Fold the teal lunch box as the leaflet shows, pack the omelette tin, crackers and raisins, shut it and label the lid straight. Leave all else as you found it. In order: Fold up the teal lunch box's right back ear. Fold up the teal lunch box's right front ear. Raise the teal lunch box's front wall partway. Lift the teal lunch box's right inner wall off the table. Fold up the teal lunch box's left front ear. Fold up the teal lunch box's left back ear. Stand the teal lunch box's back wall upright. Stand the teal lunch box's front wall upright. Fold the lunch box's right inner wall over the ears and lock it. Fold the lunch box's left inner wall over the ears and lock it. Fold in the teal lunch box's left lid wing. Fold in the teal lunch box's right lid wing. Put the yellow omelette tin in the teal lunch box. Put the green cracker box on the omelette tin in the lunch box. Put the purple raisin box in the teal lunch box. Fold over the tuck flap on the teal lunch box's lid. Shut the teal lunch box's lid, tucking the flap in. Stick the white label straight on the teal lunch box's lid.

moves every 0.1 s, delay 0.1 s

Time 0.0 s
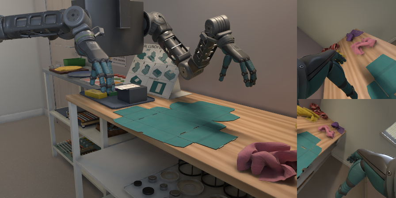C515 R461547462500600500563501422096t515488623i521606624m504606625r487607622e356506497 L578552500500600501437500577096t515512623i521394624m504394625r487393622e551554593

hold
R500499500 L500499500
R500496500e500496500 L500496500e500496500
R500491500e500491500 L500491500e500491500
R500487500e500486500 L500486500e500486500
R500483500e500482500 L500483500e500483500
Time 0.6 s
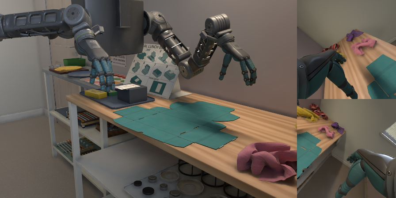C515 R461545462500600500563501422096t515488623i521606624m504606625r487607622e356504497 L578550501500600501437500577096t515512623i521394624m504394625r487393622e551552593

R500479500e500480500 L500479500e500480500
R500475500e500479500 L500476500e500477499
R500474500e501478500 L500473499e500475498
R500474500e501477499 L500473500e501475498
